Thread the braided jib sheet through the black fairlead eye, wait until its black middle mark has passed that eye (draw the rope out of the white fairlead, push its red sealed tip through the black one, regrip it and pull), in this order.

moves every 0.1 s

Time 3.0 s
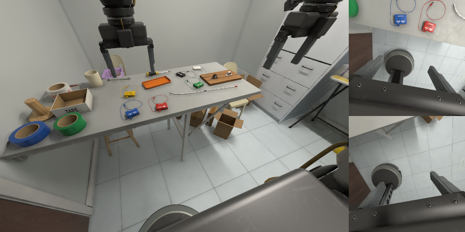C545 R582542346500600500594500533110e600477284 L463548342500600500594500533110e445482269 E481545

hold
B504500503
B513500509
B526500518
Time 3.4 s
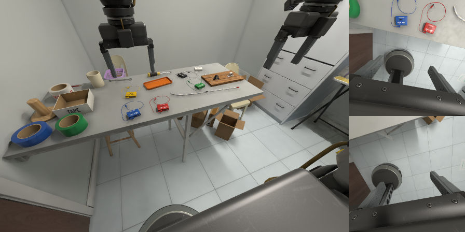C545 R582542346500600501594500533110e600477284 L463548342500600500594500533110e445482270 E481545

B539501528
R497501505 L497503504 B550502537
R496501504 L496502503 B558502542
B564503544
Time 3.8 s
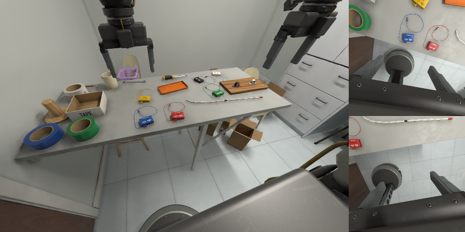C545 R582542346500600500594500533110e602477280 L463548342500600500594500533110e447482267 E481545

B568503547
B567503547
B564503544
B558502541
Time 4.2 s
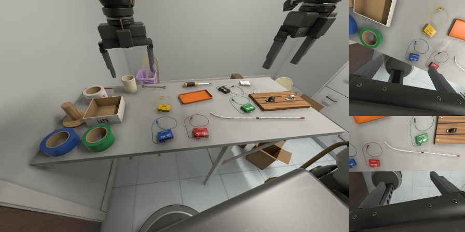C545 R582543346500600500594500533110e602477279 L463548342500600500594500533110e447482267 E481545

B550502534
B538501526
B525501517
R503498496 L503498497 B512500508
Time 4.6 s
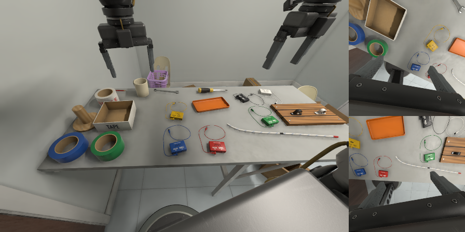C545 R582543346500600500594500533110e601477283 L463548342500600500594500533110e446482268 E481545

hold
hold
hold
hold
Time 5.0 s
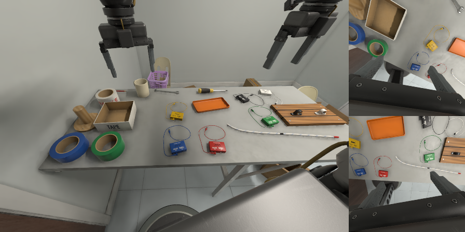C545 R582542346500600500594500533110e600477285 L463548342500600500594500533110e445482270 E481545

R499501501
hold
hold
hold
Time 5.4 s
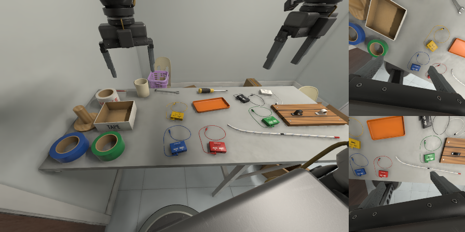C545 R582543346500600500594500533110e600477285 L463548342500600500594500533110e445482270 E481545

hold
hold
E494498
E475493
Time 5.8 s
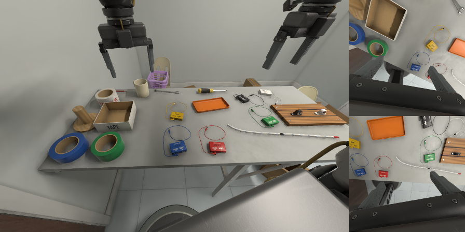C545 R581543347500600500594500534110e600477285 L462548342500600500594500534110e445482269 E481545

E444485
E409476
E378468
E357462
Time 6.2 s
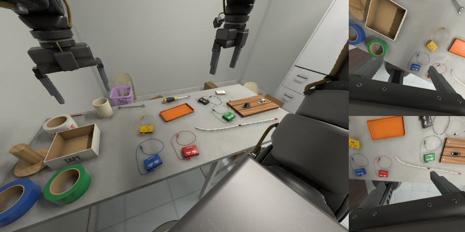C539 R532545368500600500576500566110e572479318 L423550321500600500575500566110e434484246 E460539

E350460
E357462
E375467
E404474
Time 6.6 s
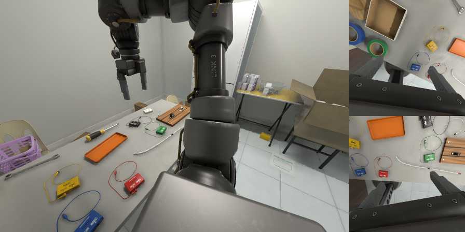C531 R449548363500600500527500596110e510483343 L384554264500600500527500596110e434488208 E426531

E441484
hold
hold
hold
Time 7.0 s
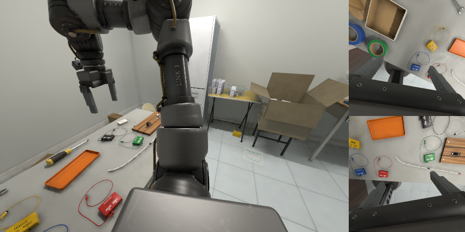C528 R430549355500600500513500599110e493484343 L380555247500600500513500599110e437489198 E418528

hold
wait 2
R506506507500497500460e506500501
R512512515500493500460e512502504
R519520524500488500460e518506511
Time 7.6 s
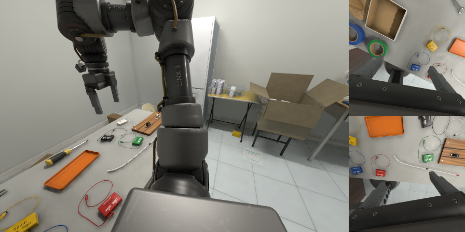C528 R432552358500600500507500600099e495484344 L380555247500600500513500599110e437489198 E418528

R524524530500485500460
R527529535500482500460
R529531537500482500460
R529531537500481500463
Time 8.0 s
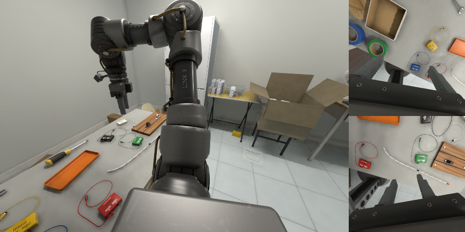C528 R442563371500600499484501599041e503489352 L380555247500600500513500599110e437489198 E418528

R529531538501481500500
R529531538501481500500
R530531538501482500500
R530531538501482500500
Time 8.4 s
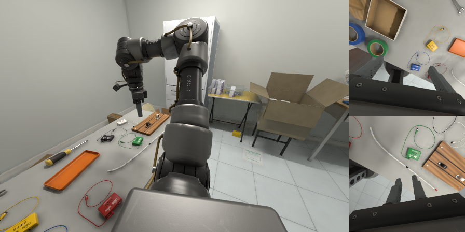C528 R453575386500600499460500592026e510497359 L380555247500600500513500599110e437489198 E418528

R530530538501482500500
R529531538501481500500
R530531538501481499500
R530531538501481499500
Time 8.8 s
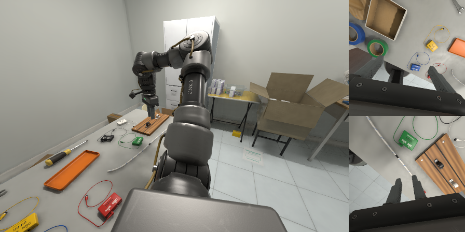C528 R464588400500600500439500579026e515504364 L380555247500600500513500599110e437489198 E418528

R529530538501482500500
R529530538501482500500
R529530538501482500500
R529530537501482500500
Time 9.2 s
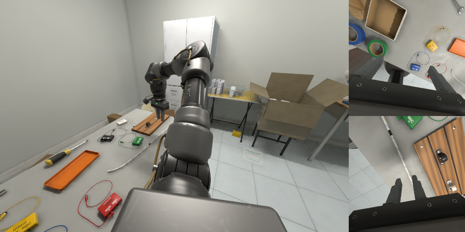C528 R475599415500600500421500562026e516511369 L380555247500600500513500599110e437489198 E418528

R527528535501483500500
R522523529501486500500
R517517523501489500500
R510509513501494500500
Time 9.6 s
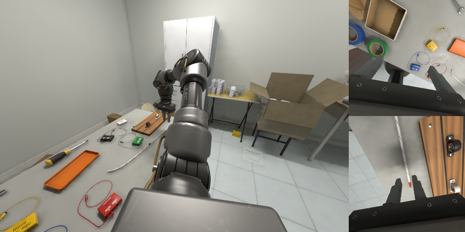C528 R483608425500600500412500547026e515517373 L380555247500600500513500599110e437489198 E418528

hold
hold
hold
hold
hold
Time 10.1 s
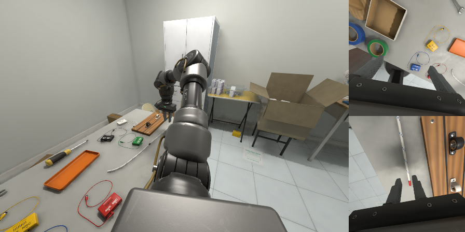C528 R484608426500600500411500546026e515517373 L380555247500600500513500599110e437489198 E418528

R499510500500501500500
R499520500500502500500
R499532501500503500500
R499534502500503500500
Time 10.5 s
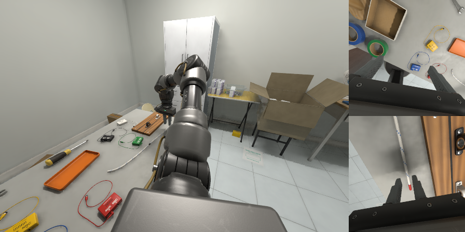C528 R483617426500600500413500549026e516521375 L380555247500600500513500599110e437489198 E418528

R499532501500503500500
R499524501500502500500
R500513501
R500504500500501500500
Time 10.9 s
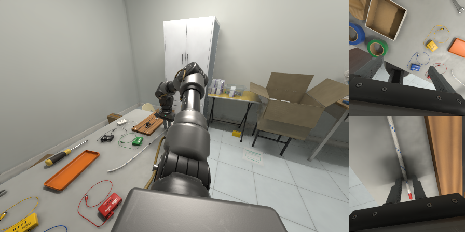C528 R483625426500600500414500551026e515528378 L380555247500600500513500599110e437489198 E418528

R500500499
hold
hold
R500500500500500500474
hold
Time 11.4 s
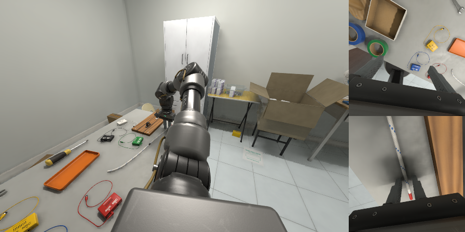C528 R483625426500600500414500551026e515528378 L380555247500600500513500599110e437489198 E418528

hold
hold
hold
hold
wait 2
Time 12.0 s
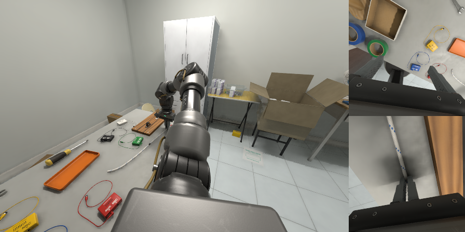C528 R483625426500600500414500551006e515528378 L380555247500600500513500599110e437489198 E418528

R497489497500501500500
R494477493500502500500
R490462489500503500500e498473488
R488453486500504500500
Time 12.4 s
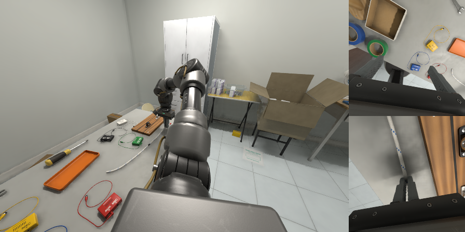C528 R481618424500600500415500553006e516523376 L380555247500600500513500599110e437489198 E418528

R487446485500505500500
R486444484500505500500
R486443484500505500500
R485443484499505500500
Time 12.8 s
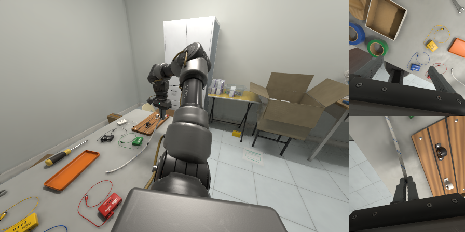C528 R476597419500600501419499559006e514510369 L380555247500600500513500599110e437489198 E418528

R481445485499506500500
R476448487499507500500
R474461491500510500500
R474473495500514500500
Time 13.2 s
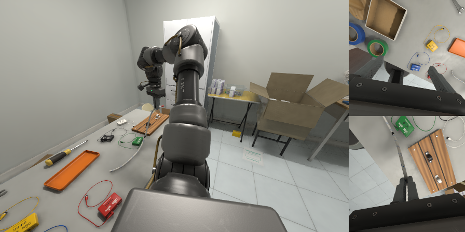C528 R468578414500600500425500566006e507500362 L380555247500600500513500599110e437489198 E418528

R476484499500518500500
R477488501500520500500
R477492501500521500500
R476494502500521500500
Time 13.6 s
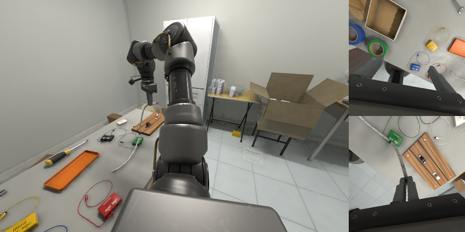C528 R459572413500600500444500583006e498499362 L380555247500600500513500599110e437489198 E418528

R474496503500521501500e473503500
R473498504500520501500e471502498
R472499504500520500500e470503498
R472499503500521500500e469506500
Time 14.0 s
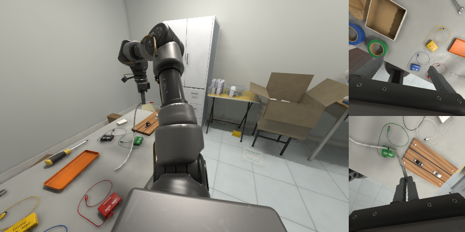C528 R449571415500600500468500595006e487500361 L380555247500600500513500599110e437489198 E418528

R473500504500521500500
R475501505500521501500
R477503506500520501500
R480506507500521500500e477511500
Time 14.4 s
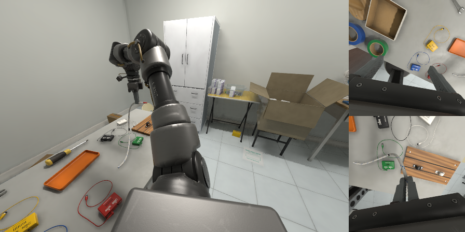C528 R440571416500600500493500600006e476504361 L380555247500600500513500599110e437489198 E418528

R481510508500520500500
R482514510501519500500
R484527516501516501500
R487541523500513500500
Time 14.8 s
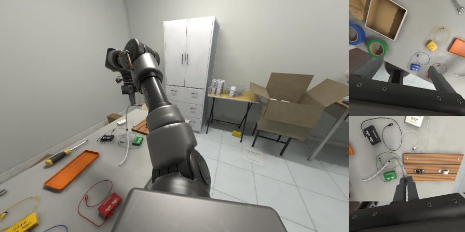C528 R432577420500600500521500598006e467511363 L380555247500600500513500599110e437489198 E418528

R494551527500510500500
R500553527500509500500
R504552526501508501500
R505549524501507501500
